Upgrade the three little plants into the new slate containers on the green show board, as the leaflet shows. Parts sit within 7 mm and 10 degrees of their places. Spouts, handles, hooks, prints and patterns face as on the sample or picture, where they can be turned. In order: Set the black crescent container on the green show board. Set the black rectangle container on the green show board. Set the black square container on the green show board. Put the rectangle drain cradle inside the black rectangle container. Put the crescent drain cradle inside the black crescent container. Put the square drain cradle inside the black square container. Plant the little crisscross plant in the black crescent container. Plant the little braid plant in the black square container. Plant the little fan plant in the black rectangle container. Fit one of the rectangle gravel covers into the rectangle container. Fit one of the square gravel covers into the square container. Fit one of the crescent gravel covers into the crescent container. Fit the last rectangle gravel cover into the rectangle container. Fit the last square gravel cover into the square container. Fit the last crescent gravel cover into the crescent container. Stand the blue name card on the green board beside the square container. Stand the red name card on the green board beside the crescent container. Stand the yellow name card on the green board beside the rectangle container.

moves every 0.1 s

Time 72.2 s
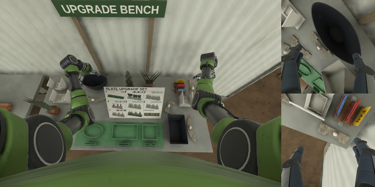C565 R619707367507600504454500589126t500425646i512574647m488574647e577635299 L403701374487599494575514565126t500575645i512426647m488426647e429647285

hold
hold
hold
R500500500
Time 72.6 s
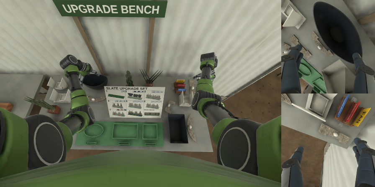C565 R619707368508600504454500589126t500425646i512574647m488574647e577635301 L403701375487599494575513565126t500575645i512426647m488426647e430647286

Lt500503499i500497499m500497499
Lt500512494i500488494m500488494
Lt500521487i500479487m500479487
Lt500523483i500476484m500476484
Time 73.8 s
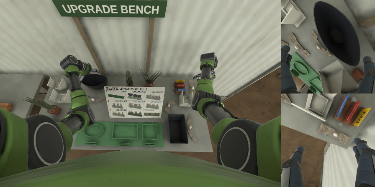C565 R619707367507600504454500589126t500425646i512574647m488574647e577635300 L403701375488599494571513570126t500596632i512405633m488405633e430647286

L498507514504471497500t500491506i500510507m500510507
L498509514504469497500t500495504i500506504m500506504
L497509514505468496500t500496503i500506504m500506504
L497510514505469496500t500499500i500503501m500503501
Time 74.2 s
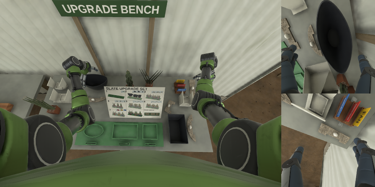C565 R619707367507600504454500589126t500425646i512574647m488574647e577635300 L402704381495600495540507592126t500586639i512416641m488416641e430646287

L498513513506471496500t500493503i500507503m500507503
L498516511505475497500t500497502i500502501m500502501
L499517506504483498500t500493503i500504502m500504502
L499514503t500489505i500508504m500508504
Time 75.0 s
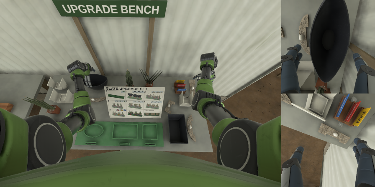C565 R619707367507600504454500589126t500425646i512574647m488574647e577635300 L402712385500600500508500600126t500576645i512424645m488424645e431646287

hold
hold
L500502499
L500506499
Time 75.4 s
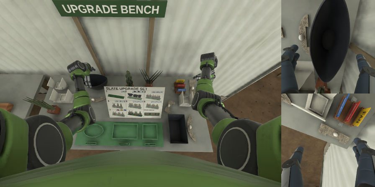C565 R619707367507600504454500589126t500425646i512574647m488574647e577635300 L402712385500600500508500600126t500583641i512418642m488418642e431646287

L500513500
L501519500
L501521499500501500500
L501520499
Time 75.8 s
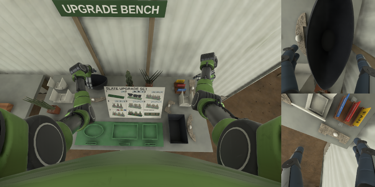C565 R619707367507600504454500589126t500425646i512574647m488574647e577635300 L402719386500600500508500600126t500583641i512418642m488418642e430646288

L500516499
L500513499
L500509499
L500507499
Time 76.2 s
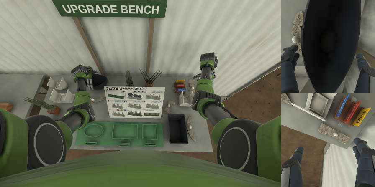C565 R619707367507600504454500589126t500425646i512574647m488574647e577635300 L402723386500600500509500600126t500583641i512418642m488418642e430645289

hold
hold
hold
Lt500496502i500503502m500503502
Lt500495503
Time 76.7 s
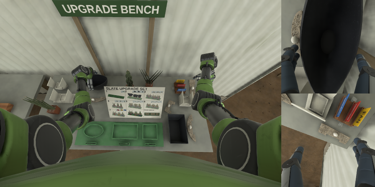C565 R619707367507600504454500589126t500425646i512574647m488574647e577635300 L402724386500600500509500600126t500581642i512419643m488419643e430645290

Li500504503m500504503
Lt500496502i500504502m500504502
Lt500496502i500505503m500505503
Lt500496502i500505502m500505502
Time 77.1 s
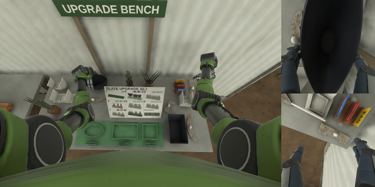C565 R619707367507600504454500589126t500425646i512574647m488574647e577635300 L402724386500600500509500600126t500577644i512423645m488423645e430645290

Lt500497501
Li500504501m500504501
Li500506500m500506500
hold
Li500505500m500505500
Li500505500m500505500
Lt500498500i500501500m500501500
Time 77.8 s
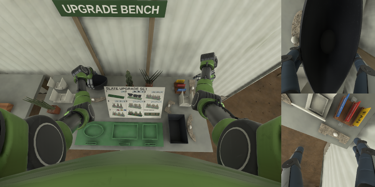C565 R619707367507600504454500589126t500425646i512574647m488574647e577635300 L402724386500600500509500600124t500575645i512434646m488434646e430645290

Lt500489504i500506502m500506502
Lt500479506i500513503m500513503
Lt500474506i500520504m500520504
hold
L500496499t500477504i500522503m500521503
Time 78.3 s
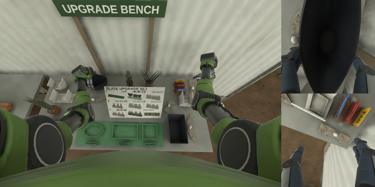C565 R619707367507600504454500589126t500425646i512574647m488574647e577635301 L402724386500600500509500600118t500569647i512433647m488434647e430645290

L499493499t500478504m500522503
L498485499
L495478499
L490470497500499500500
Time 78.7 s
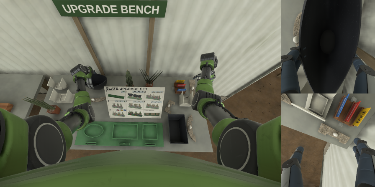C565 R619707367508600504454500589126t500425646i512574647m488574647e577635300 L402721386500600500509500600118t500569646i512434647m488434647e430645288

L485463496
L482461494
L482463494
L486472495
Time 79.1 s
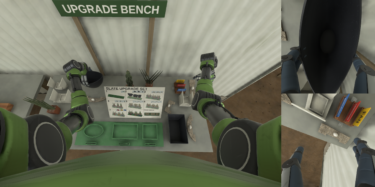C565 R619707367507600504454500589126t500425646i512574647m488574647e577635300 L397710385500600500508500600118t500569646i512434647m488434647e429646287

L491480496500499500500
L495489497
hold
hold
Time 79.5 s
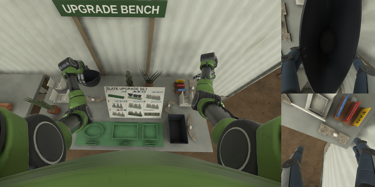C565 R619707367508600504454500589126t500425646i512574647m488574647e577635300 L394704384500600500507500600118t500569646i512434647m488434647e428646287

hold
hold
B494500500
B483500500
B470500500
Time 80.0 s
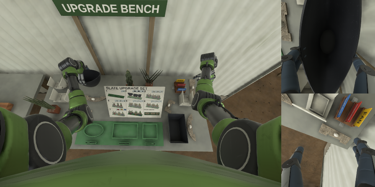C565 R619708366507600504454500589126t500425646i512574647m488574647e577635298 L394704382500600500507500600118t500569646i512434647m488434647e428646284

B459500500
B450501500
B442501500
B437501500
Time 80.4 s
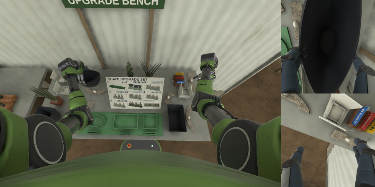C565 R619707366507600504454499589126t500425646i512574647m488574647e577636299 L394703383500600500507500600118t500569646i512434647m488434647e428646285

B435500500
B435501500
B437501500
B441501500
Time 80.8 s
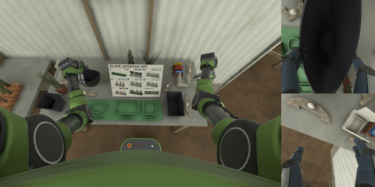C565 R619707367507600504454500589126t500425646i512574647m488574647e577635301 L394704384500600500507500600118t500569646i512434647m488434647e428646287

B448500500
B457500500
B467500500
B478500500
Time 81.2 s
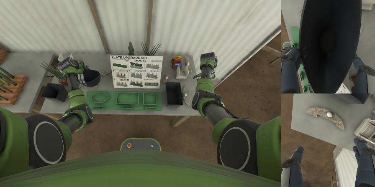C565 R619707369508600505454499589126t500425646i512574647m488574647e577635302 L394703385500600501507499600118t500569646i512434647m488434647e428646288

hold
L500500502t500479504
hold
hold
